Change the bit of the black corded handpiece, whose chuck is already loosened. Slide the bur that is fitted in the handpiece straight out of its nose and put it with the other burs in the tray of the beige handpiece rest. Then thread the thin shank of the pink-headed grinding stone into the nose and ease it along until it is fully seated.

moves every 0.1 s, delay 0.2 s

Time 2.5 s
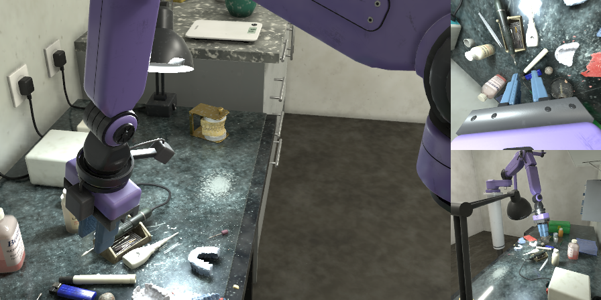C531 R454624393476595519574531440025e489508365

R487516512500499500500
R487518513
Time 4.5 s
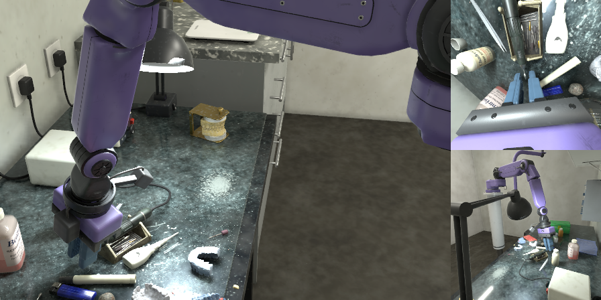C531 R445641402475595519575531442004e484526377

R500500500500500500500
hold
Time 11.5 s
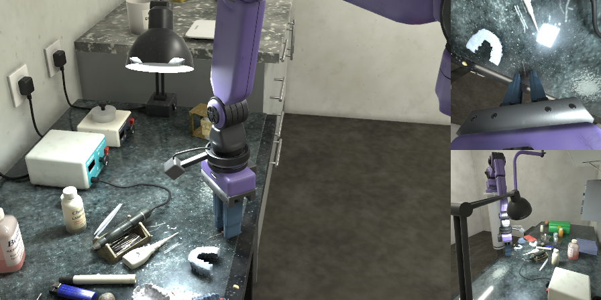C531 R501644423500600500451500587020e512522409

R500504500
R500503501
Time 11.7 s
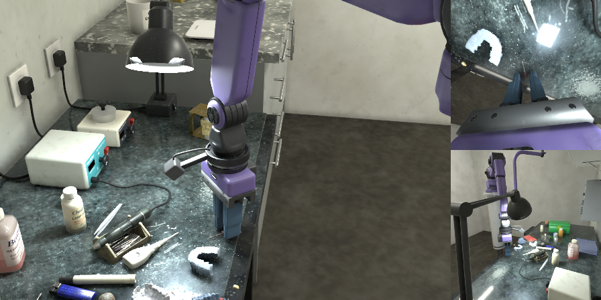C531 R501645423500600500451500587020e512522409

R500502501
R500503500
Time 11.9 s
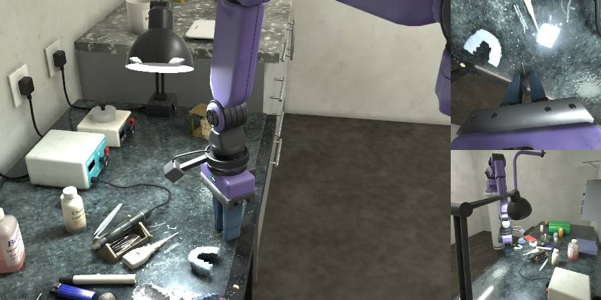C531 R501646423500600499451500587020e512523409

R500500500
hold
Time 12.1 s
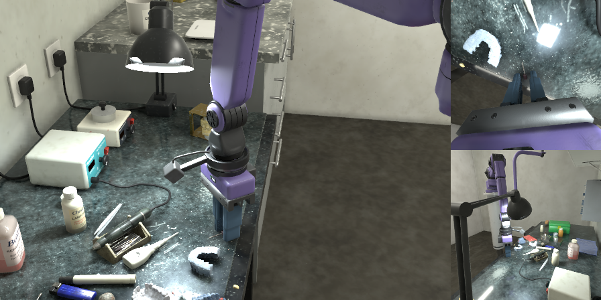C531 R501646423500600500451500587020e512523409

hold
hold
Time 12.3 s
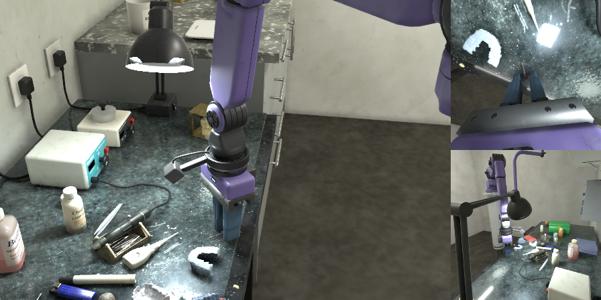C531 R501646423500600500451500587020e512523409

hold
hold
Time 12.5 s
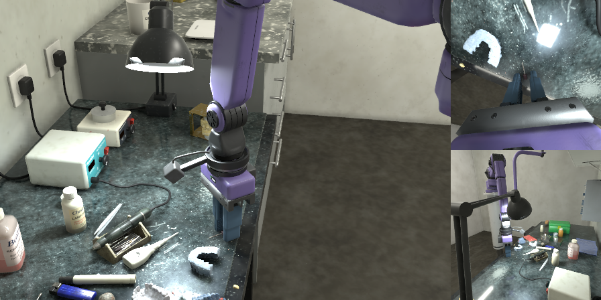C531 R501646423500600500451500587020e512523409

R500500500500500500480
hold
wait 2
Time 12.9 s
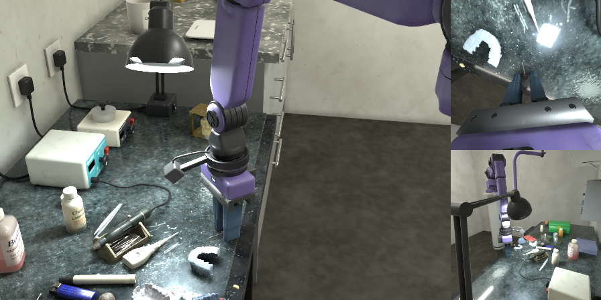C531 R501646423500600500451500587020e512523409

hold
hold
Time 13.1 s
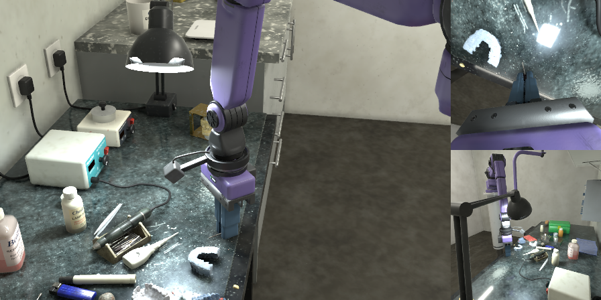C531 R501646423500600500451500587006e512523409

R500492500
R499483500501499500500
R496479498503492501500
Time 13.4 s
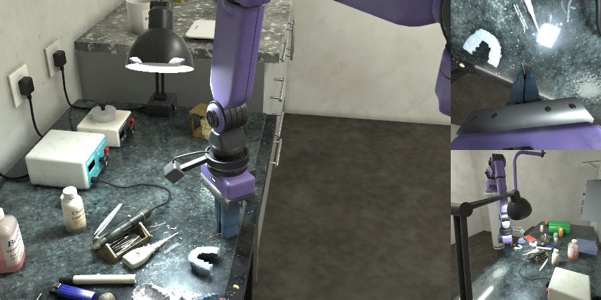C531 R501645423500600500451500587006e512523409

R493480496505485502500
R493486496505485502500
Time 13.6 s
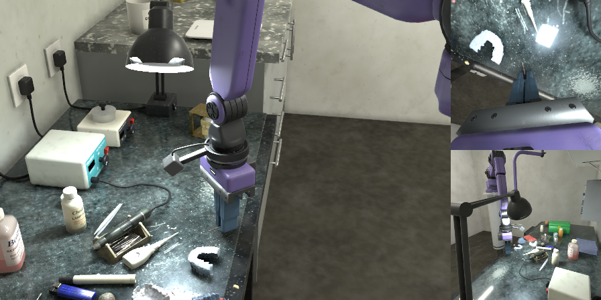C531 R501641423500600501449499586006e512520409

R494493497504488502500
R495496497503489502500
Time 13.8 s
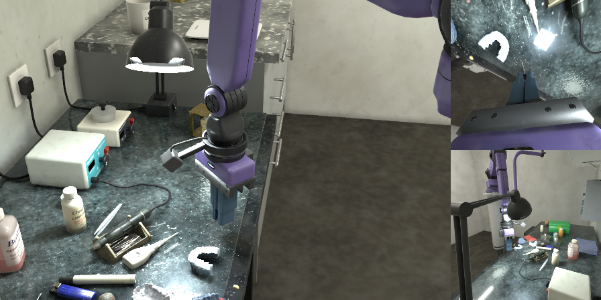C531 R499637422497600505439494579006e511515407

R495497497503490501500
R495497497503490501500e495498490
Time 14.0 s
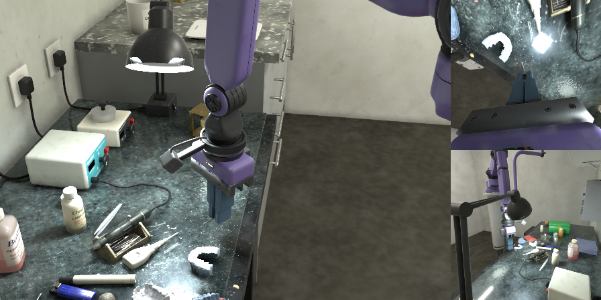C531 R498635421495600507432492573006e510513406

R495497497504489501500e497498487
R493496496505485502500e498499483
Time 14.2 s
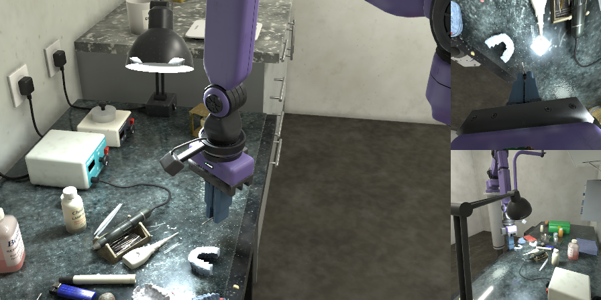C531 R497635420494599509427490567006e509512405

R491496495506482502500e498498483
R490496494507481502500
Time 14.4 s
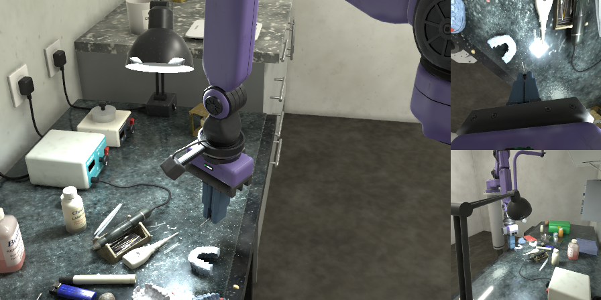C531 R496634419492599511421487560006e509512402

R488496493508477501500
R485496492509471500500
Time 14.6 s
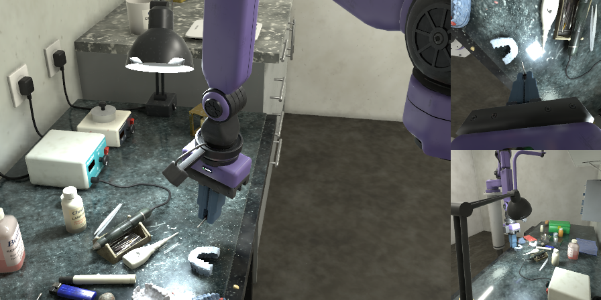C531 R493633418488598514413483547006e508511398

R483496490511469500500
R483496489511469499500
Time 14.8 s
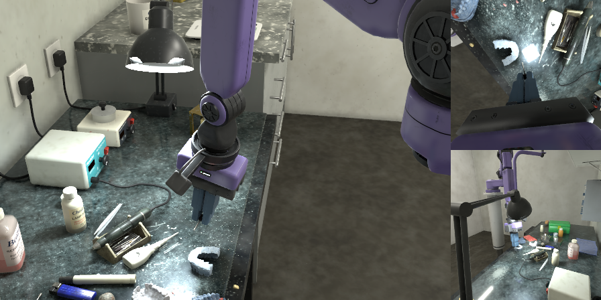C531 R490632416484597518406480528006e508511394

R483497490511469497500
R482498490512468497500
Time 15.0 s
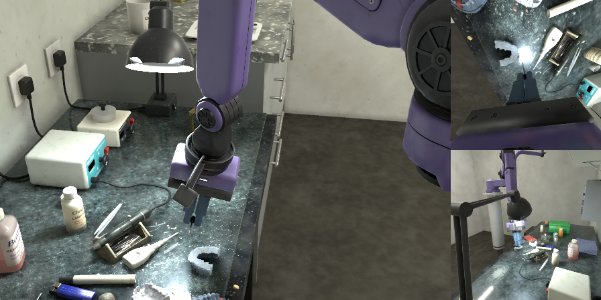C531 R487631414479595522402478503006e507511389

R481498490512468496500
R481498490511469495500
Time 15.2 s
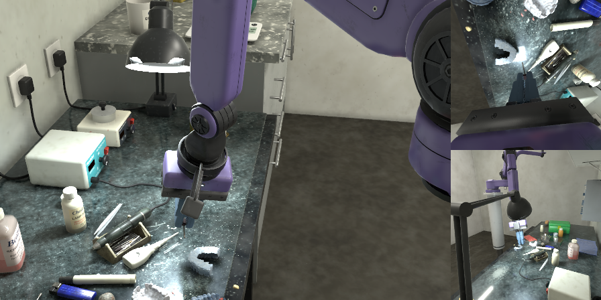C531 R483631412476594525404481478006e506512385

R481499490511469495500e491502488
R481500490511469495500e489502492
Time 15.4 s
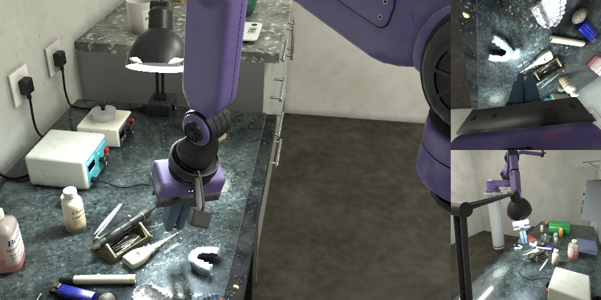C531 R479630410473592527412487454006e504512380

R480500490511469494500e488502493
R480500490511469493500e487502493
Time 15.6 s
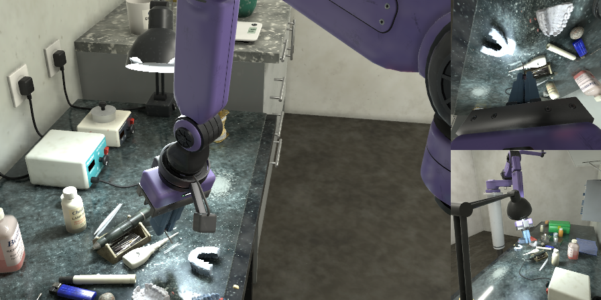C531 R474630408470591528425495434006e503513377

R479500492511469493500
R479501493511469493500
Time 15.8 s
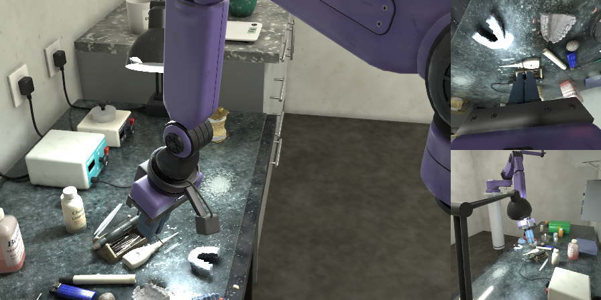C531 R470630405468590528442505419006e500513376

R479501493511469493500e489503493
R479501493511469493500
